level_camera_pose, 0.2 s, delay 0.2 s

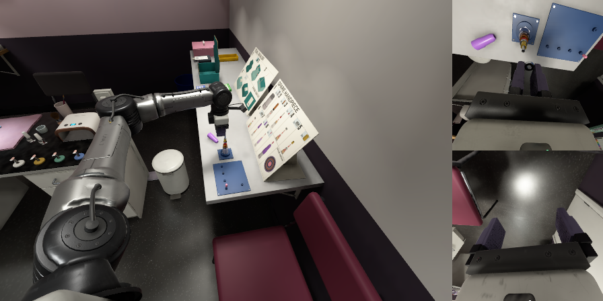R 443 641 -357, 0 100 0, 43 0 -90, 94. L -23 501 597, 0 100 0, 17 0 -99, 15. Base. Head 65 46. Camera 662, 0 72 69, 100 0 0
R611660161500600500543500410094 L494625399500600500517500401015 B500500500 E500500

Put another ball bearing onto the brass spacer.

L496628402500600500517500401000
